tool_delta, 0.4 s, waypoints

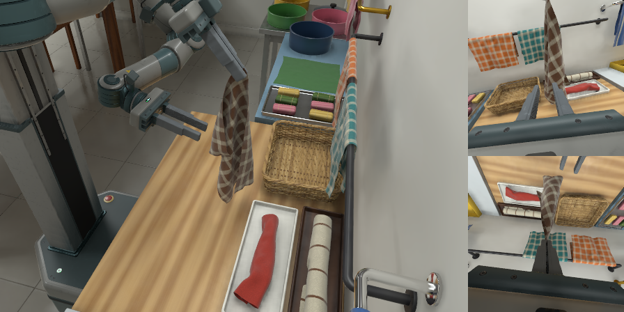R 22 369 670, 60 78 -15, 27 -2 96, 2. L -73 578 742, 91 22 -34, -35 0 -94, 33. Base. Camera 1616, 2 67 75, 100 -3 0

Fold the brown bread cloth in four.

R500501502500492500498 L511504502502503500500 B500500500
